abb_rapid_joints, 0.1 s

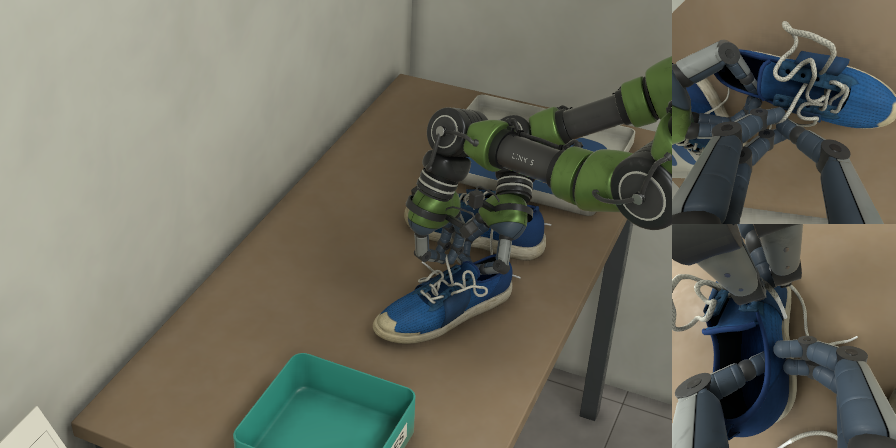R joints -13 13 48 58 -78 11, 497 37 47, 35 56 -75, 82 -57 -3, 1, tips 0 -16 128, 12 0 125, -12 6 129. L joints -19 12 72 -25 -80 -92, 523 81 101, -7 -25 -97, 42 87 -25, 0, tips 0 0 143, 12 -7 145, -12 0 146. Torso joints 822. Base. Camera 23 1438 1213, 37 -72 -59, -89 -45 -1
T_ROB_R: MoveAbsJ [-13.2,13.4,48.2,57.8,-78.4,11.3], vmax, fine, tool0;
T_ROB_R: g_MoveTo 1.4;
T_ROB_R: Set_thumb [0.0,-15.6,127.8];
T_ROB_R: Set_index [11.5,-0.4,125.5];
T_ROB_R: Set_middle [-11.5,6.1,128.6];
T_ROB_L: MoveAbsJ [-18.9,12.1,72.3,-25.3,-80.1,-92.0], vmax, fine, tool0;
T_ROB_L: g_MoveTo 0.0;
T_ROB_L: Set_thumb [0.0,0.2,143.2];
T_ROB_L: Set_index [11.5,-7.1,145.3];
T_ROB_L: Set_middle [-11.5,0.1,145.9];
Set_torso [822.4];
Set_base [0.0,0.0,0.0];

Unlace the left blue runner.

T_ROB_R: MoveAbsJ [-13.7,12.9,47.3,57.8,-75.5,8.4], vmax, fine, tool0;
T_ROB_R: g_MoveTo 0.0;
T_ROB_R: Set_thumb [0.0,-0.2,118.1];
T_ROB_R: Set_index [11.5,-4.6,123.7];
T_ROB_R: Set_middle [-11.5,-4.3,122.6];
T_ROB_L: MoveAbsJ [-19.1,12.7,72.1,-25.2,-80.5,-91.9], vmax, fine, tool0;
T_ROB_L: g_MoveTo 0.5;
T_ROB_L: Set_thumb [0.0,-21.3,128.6];
T_ROB_L: Set_index [11.5,10.9,136.4];
T_ROB_L: Set_middle [-11.5,19.6,134.3];
Set_torso [821.6];
Set_base [0.0,0.1,0.0];
